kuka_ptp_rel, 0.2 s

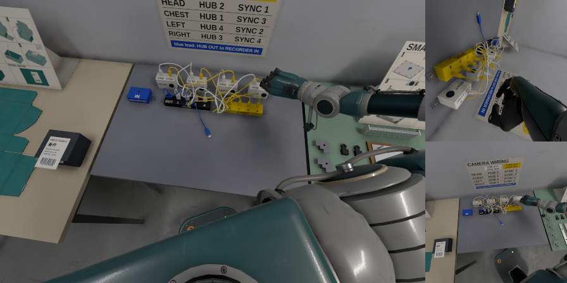R joints 13 92 -56 111 85 21 -81, 492 -378 166, 85 -28 -44, 32 95 2, 7, tips 18 35 104, 17 70 112, 6 43 70, -10 40 62, -21 39 56. Torso joints 777. Base. Head -18 65. Camera 110 -26 675, 39 -13 -91, -31 -95 0

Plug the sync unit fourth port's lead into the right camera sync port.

PTP_REL {A1 -0.34, A2 0.67, A3 -0.52, A4 0.95, A5 1.25, A6 0.91, A7 -1.31}
GRIP(7.9)
SET_thumb({thumb_x -1.1, thumb_y -7.2, thumb_z 3.1})
SET_index({index_x -0.1, index_y -4.7, index_z -3.9})
SET_middle({middle_x 0.0, middle_y 0.1, middle_z 5.2})
SET_ring({ring_x 0.1, ring_y -0.1, ring_z 5.3})
SET_little({little_x -0.6, little_y 0.1, little_z 4.5})
SET_base({forward 0.4, left -0.2, turn_left 0.01})
